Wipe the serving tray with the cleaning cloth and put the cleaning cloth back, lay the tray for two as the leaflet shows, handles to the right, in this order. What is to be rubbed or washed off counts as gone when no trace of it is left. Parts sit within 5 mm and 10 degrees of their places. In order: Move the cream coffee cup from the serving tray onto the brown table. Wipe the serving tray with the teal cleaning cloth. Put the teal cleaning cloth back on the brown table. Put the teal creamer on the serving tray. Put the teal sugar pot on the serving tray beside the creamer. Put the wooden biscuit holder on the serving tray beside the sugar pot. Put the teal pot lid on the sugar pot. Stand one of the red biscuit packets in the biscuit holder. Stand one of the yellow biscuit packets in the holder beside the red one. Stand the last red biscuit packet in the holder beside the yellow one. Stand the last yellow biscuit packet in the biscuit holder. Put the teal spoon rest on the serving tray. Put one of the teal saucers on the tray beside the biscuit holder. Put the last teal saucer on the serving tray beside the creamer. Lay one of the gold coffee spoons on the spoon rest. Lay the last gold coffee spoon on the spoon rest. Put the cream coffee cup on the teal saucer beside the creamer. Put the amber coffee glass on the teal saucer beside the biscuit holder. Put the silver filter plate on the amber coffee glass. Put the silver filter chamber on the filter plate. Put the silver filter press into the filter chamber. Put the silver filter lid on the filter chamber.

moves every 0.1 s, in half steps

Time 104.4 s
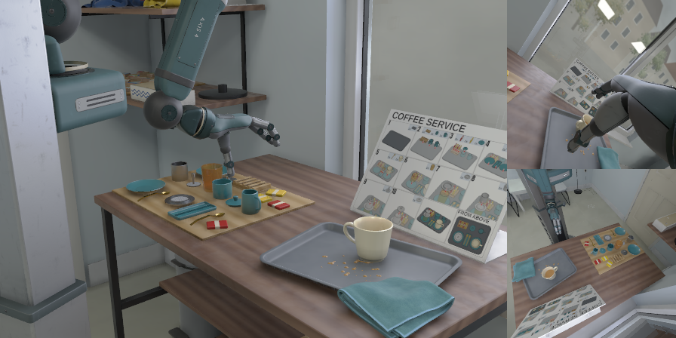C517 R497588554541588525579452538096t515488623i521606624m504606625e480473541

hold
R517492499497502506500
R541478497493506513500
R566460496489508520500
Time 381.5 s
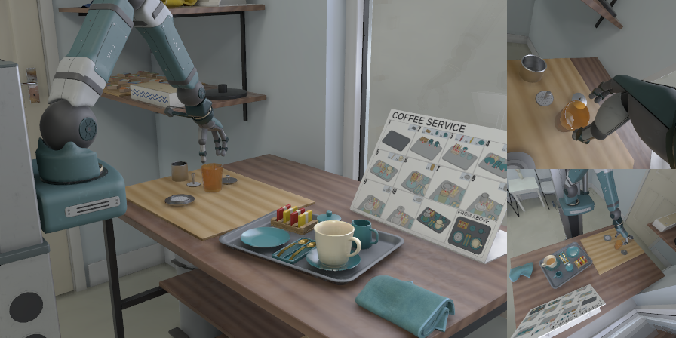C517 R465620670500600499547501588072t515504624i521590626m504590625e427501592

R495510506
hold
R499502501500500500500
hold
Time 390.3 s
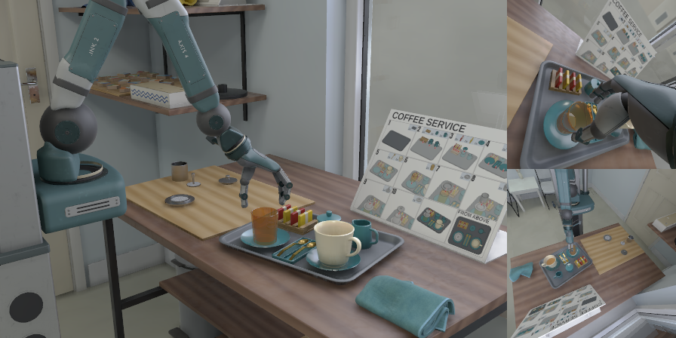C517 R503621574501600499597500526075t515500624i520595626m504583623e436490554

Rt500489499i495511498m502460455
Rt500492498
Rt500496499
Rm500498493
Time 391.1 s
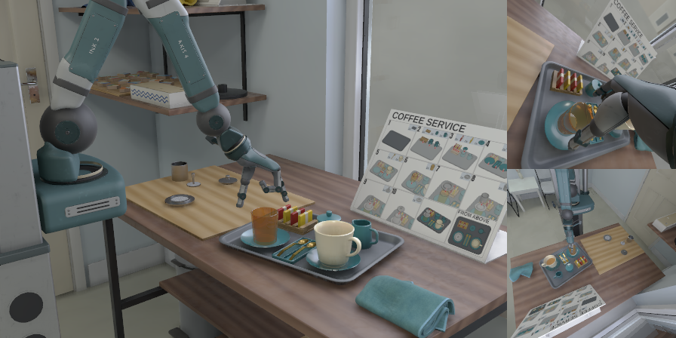C517 R502622576501600498596500528067t515491624i515602625m506544575e437491555

R476516584500478500500t500501500
R467518597501474501500
R458518603501472501500
R453518604501470499500
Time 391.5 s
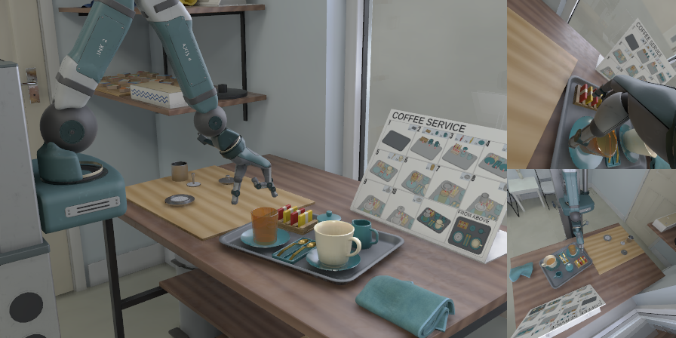C517 R496625594500600498590500544065t515493624i515602625m506544574e438493563

R446518602501470499500
R438520598501472501500
R431518594501472501500
R427518590503472500500
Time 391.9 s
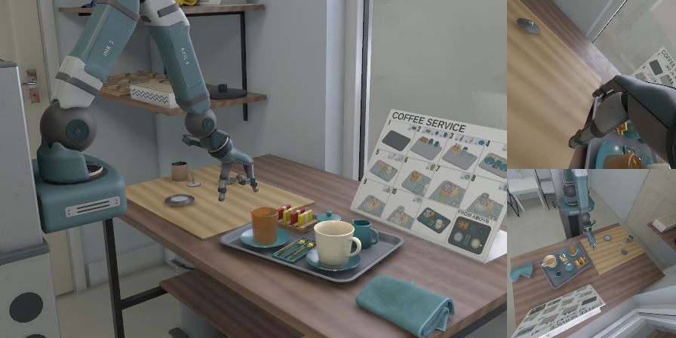C517 R485629613501600499578500562065t515493624i515601625m506544574e437495572

R421518588503472500500
R415518582501472501500
R409520577501472501500
R406518571501472501500
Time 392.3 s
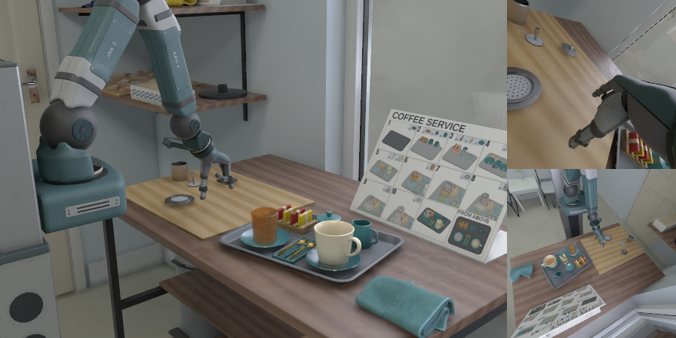C517 R469633629501600500564500577065t515493624i515601625m506544574e433498582

R403518566501470501500
R402518559501472501500
R406518551501474501500
R416514540501478501500
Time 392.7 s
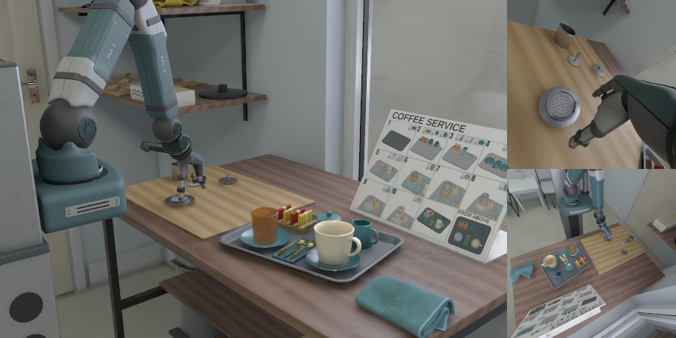C517 R451637641501600500548500588065t515493624i515601625m506544574e427500591

R441508525501486501500
R466504512501492501500
R485502508
hold
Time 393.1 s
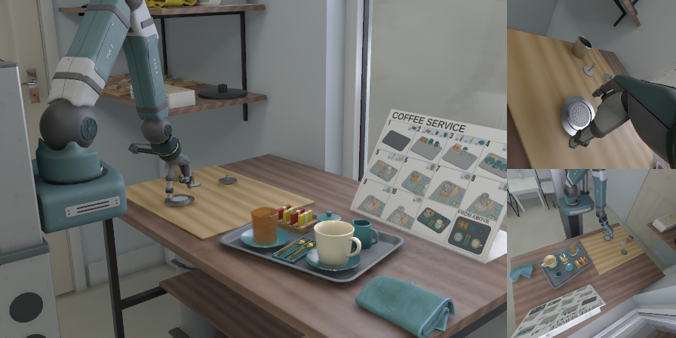C517 R443638644501600500541499591065t515493624i515601625m506544574e424501594

R496500502
R497500500
hold
hold
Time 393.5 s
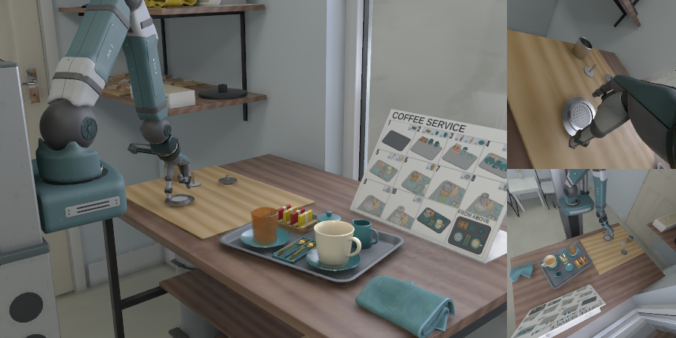C517 R442638644500600501541499591065t515493624i515601625m506544574e424501594

R500514500
R501526499
R501530499
R500524500
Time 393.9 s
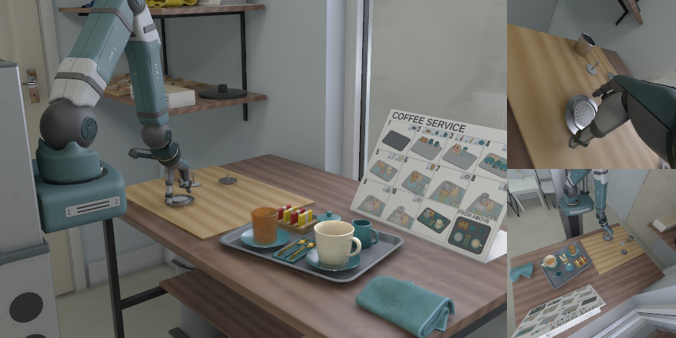C517 R442642644500600500541499591065t515493624i515601625m506544574e425504597

R499514499
hold
hold
Rt500506500i500495500
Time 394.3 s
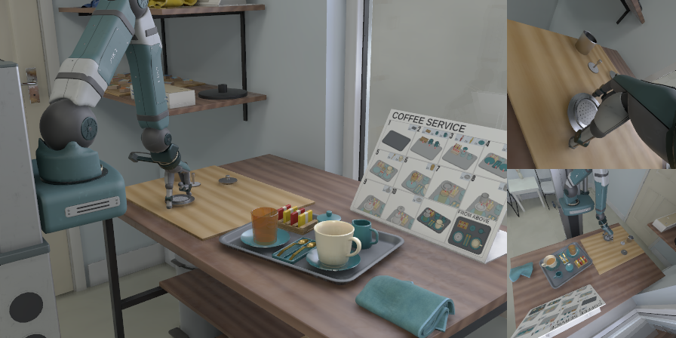C517 R442644644500600501541499591065t515492624i515601625m506544574e426506599

hold
Rt500506500i500495500
Rt500506500i500495500
Rt500502500i500497500
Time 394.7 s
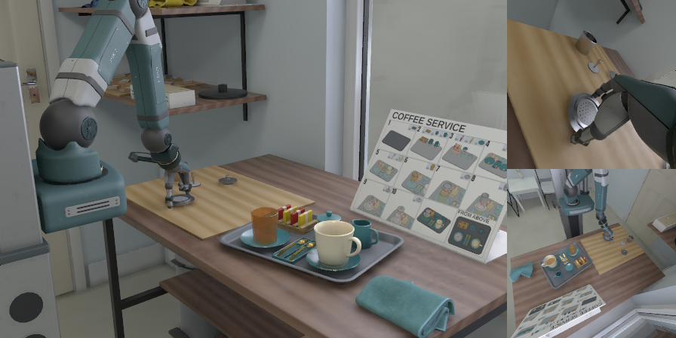C517 R442644644500600501541499591057t515498624i516596625m506544574e426506599

Rt500505501i500496501m500500499
Rt500510501i500492501m500500497
Rt500511501i500491501
Ri500491501m500500497
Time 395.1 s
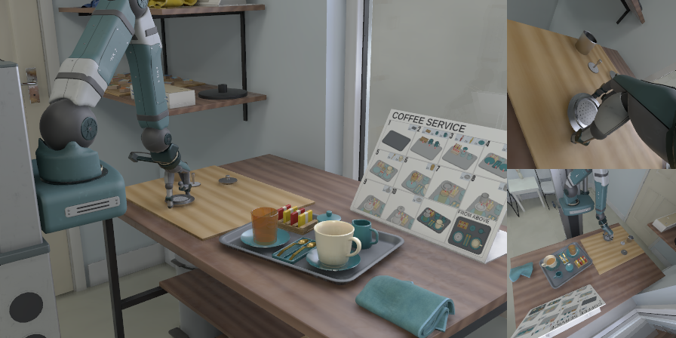C517 R442644644500600500541500591055t515499624i515594625m506544572e426506599

Rm500500497
Rm500500497
Rm500500497
hold
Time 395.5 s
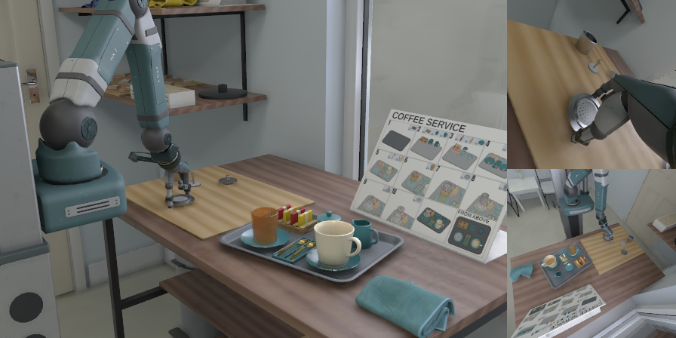C517 R442644644500600500541500591055t515499624i515595625m506544569e426506599

R500496500m500500497
R503468500
R504436498i500491501m500500497
R513408495500504500500
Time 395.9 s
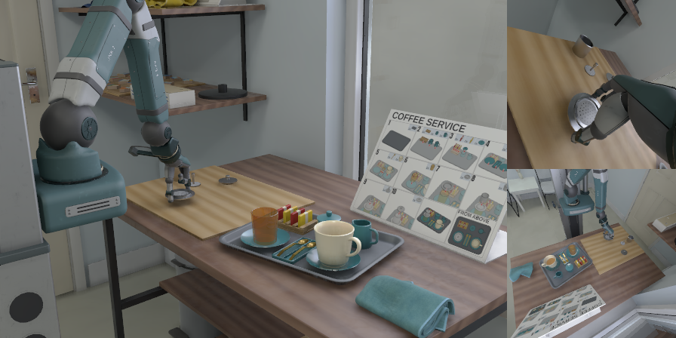C517 R443638644500600501541499591055t515499624i515595625m506544566e424501593

R527400489500508500500m500501497
R554420480500516500500
R581452466500522500500
R597480451500528500500
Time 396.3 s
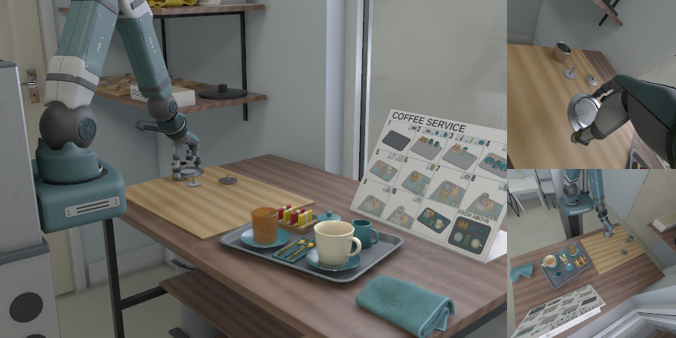C517 R452622640500600501551499586055t515499624i515595625m506545563e421491578

R601494438500530500500
R599500429500532500500
R596502423499532499500
R593502418499530499500
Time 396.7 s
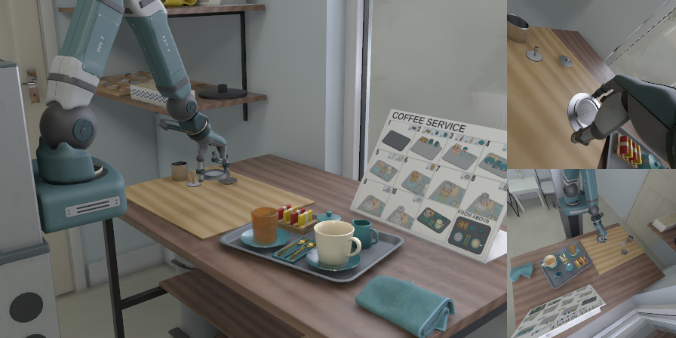C517 R469621629500600501566499575055t515499624i515595625m506545563e426491572

R589500411499530499500
R583500405499532499500
R576502401499532499500
R570502396499532499500
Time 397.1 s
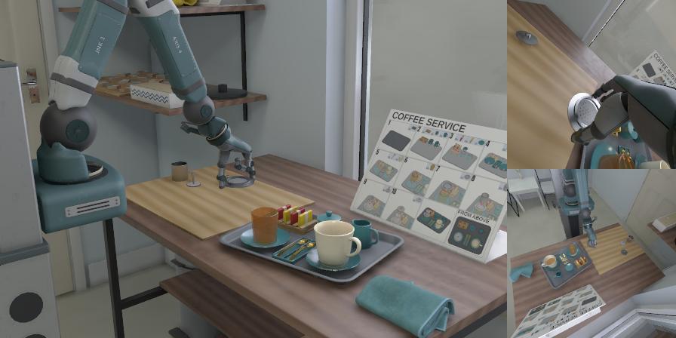C517 R488621610500600501583499556055t515499624i515595625m506545563e432491566

R564502390499532499500
R557500386499532499500
R548500387499532499500
R540500392499530499500
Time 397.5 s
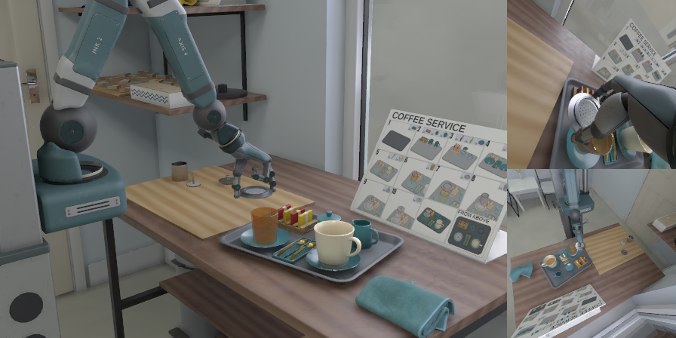C517 R498621591500600501592499539055t515499624i515595625m506545563e435490559

R532502404499526499500
R520502434499516499500
R510502463499508499500
R504500481
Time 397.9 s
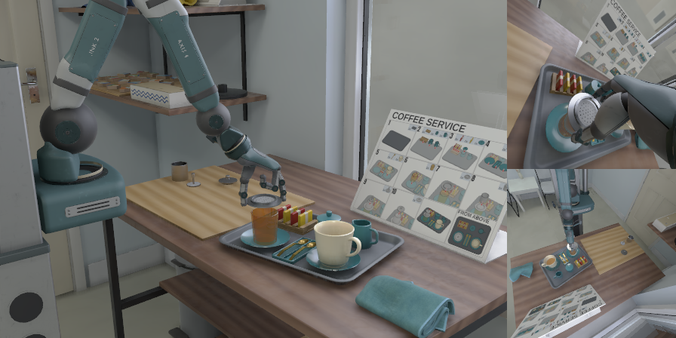C517 R503621575501600501597499524055t515499624i515595625m506545563e436490554

R501500490
R501500493
hold
hold
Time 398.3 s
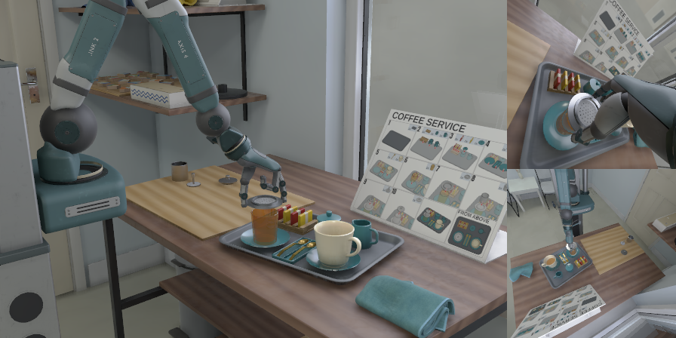C517 R503621574501600500597499524055t515499624i515595625m506545563e436490554

hold
R500514500497498500500
R500528500497496500500
R500530500497496500500
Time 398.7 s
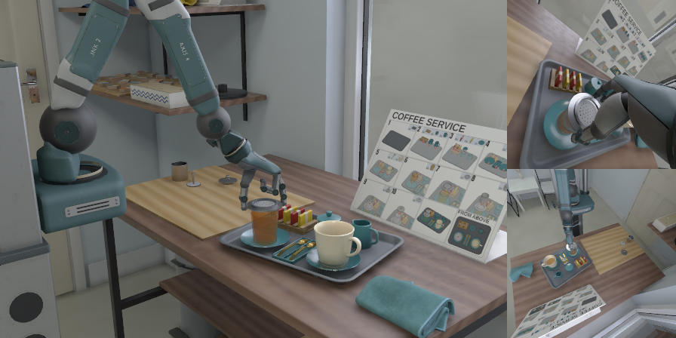C517 R503624574501600499597499525055t515499624i515595625m506545563e439492555

R500524500
R499512499
hold
R500500500
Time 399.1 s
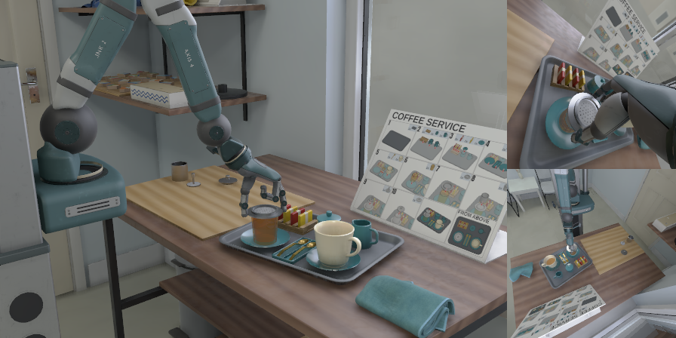C517 R503627573501600498597499526055t515499624i515595625m506545563e442493555

hold
hold
hold
Rt500505501i500495501
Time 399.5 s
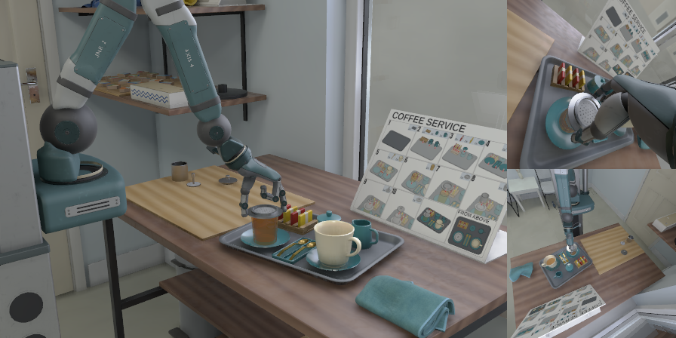C517 R503627574501600498597499526055t515499624i515595625m506545563e442493555

Rt500499500i500499500
Rt500498500i500502500
Rt500496500i500504500
Rt500492499i500507499m500499503
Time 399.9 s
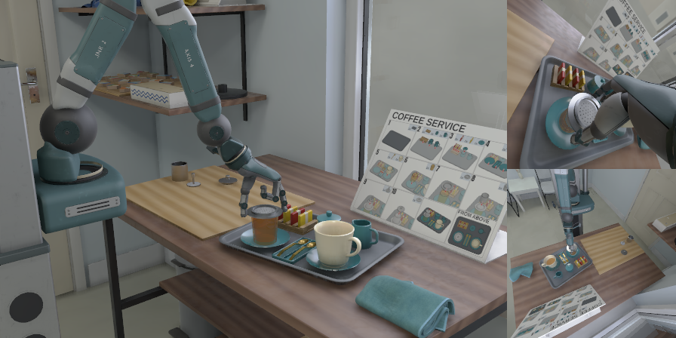C517 R503627574501600498597499526058t515497624i515596625m506545563e442493555

Rm500499507
Rt500496500m500498507
Ri500501500m500499507
Rm500500505
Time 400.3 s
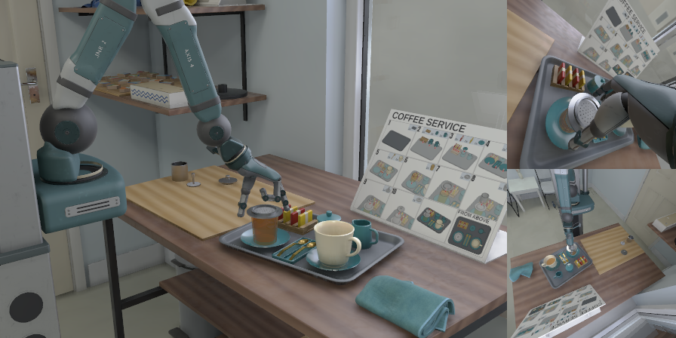C517 R503627574501600498597499526068t515490624i515603624m506543570e442493555

hold
Rm500501502
Rm500500501
hold
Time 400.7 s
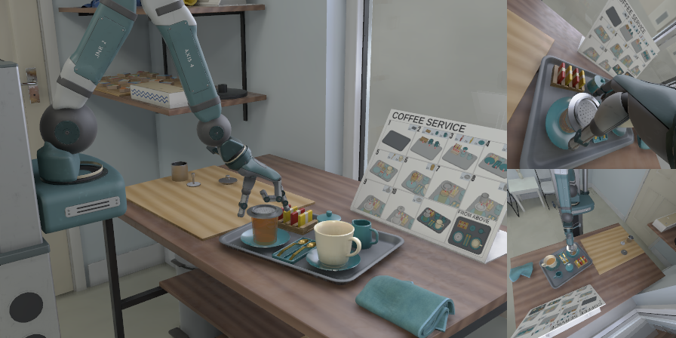C517 R503627574501600498597499526068t515490624i515603625m506544574e442493555

hold
R500494500
R500484500
R495472509500498500500
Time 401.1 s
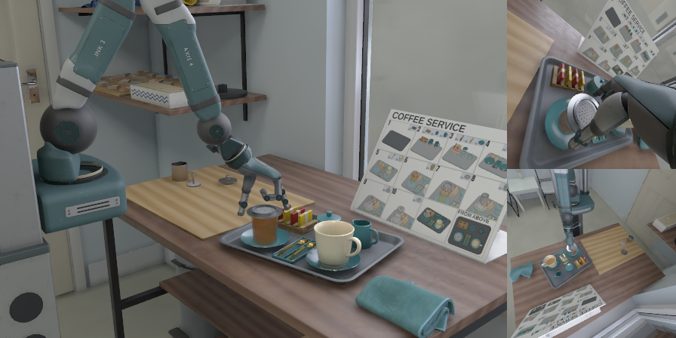C517 R503626574501600498597499526068t515490624i515603625m506543574e441493555

R485462525500492500500
R472464550500484500500t500513501i500486501
R459472576500476500500
R450484595501472501500t500512500i500488500
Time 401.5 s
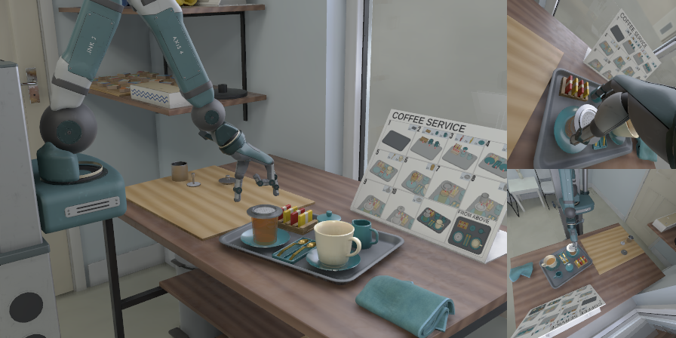C517 R498619583502600498593499536052t515500625i515591626m506543574e432489556

R444492604501470501500t500508499i500497499
R441498607501468501500t500503500i500497500
R443500608501468501500i500499500
R443502608501468501500t500504500i500494500m500500499
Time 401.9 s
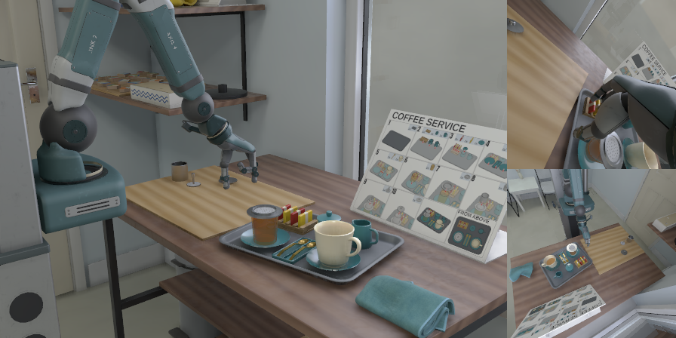C517 R487618603502600498583500555044t515506625i515587625m506543574e428488562

R440502608501470501500t500502500i500499500m500500501
R439500610501470501500t500502500i500496500m501500500
R439500610501470501500i500501500m500500501
R439500610501472501500i500501500
